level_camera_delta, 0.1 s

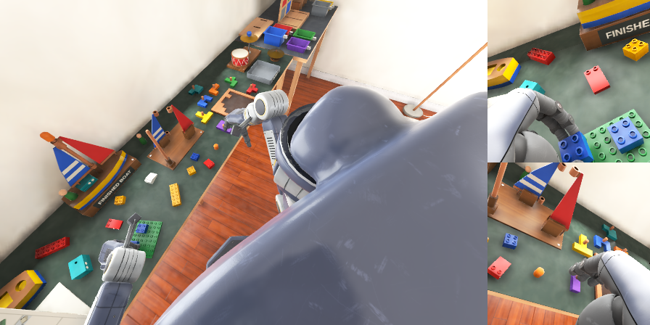R -24 521 417, 0 100 0, -73 0 68, 96, tips 15 -12 123, 21 106 124, 4 106 125, -13 107 122, -28 104 102. L -391 669 54, -2 98 17, 100 3 -5, 25, tips 13 -26 124, 23 -66 125, 6 -66 126, -10 -43 56, -22 -42 51. Base. Camera 724, 0 87 50, 100 0 0

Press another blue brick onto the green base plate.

L498508499501500499485t505463485i498518494m500519492r500500500l501501500 B500500500
